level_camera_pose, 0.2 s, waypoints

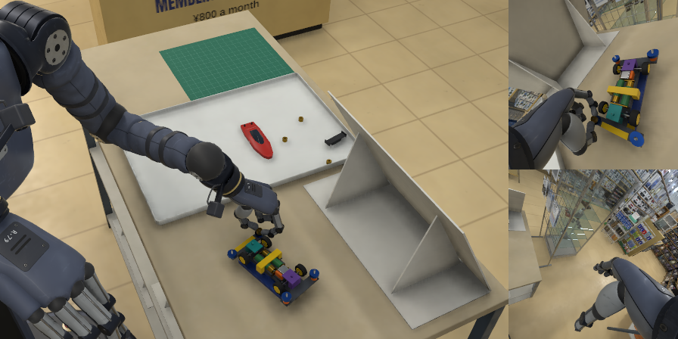R -190 542 341, 0 100 0, 91 0 -43, 96, tips 15 -12 123, 21 106 124, 4 106 125, -13 107 122, -28 104 102. L 13 977 811, 0 100 0, -100 0 -3, 0, tips 10 -37 106, 26 -56 108, 7 -45 70, -10 -41 62, -21 -40 56. Base. Camera 1010, 0 70 71, 100 0 0
R452635335500600500591500457096t500500500i500500500m500500500r500500500l500500500 L503744453500600500400500497000t500500500i500500500m500500500r500500500l500500500 B500500500

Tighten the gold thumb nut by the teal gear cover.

R453635335 L503745453500600500400500497002t498503500i502497499
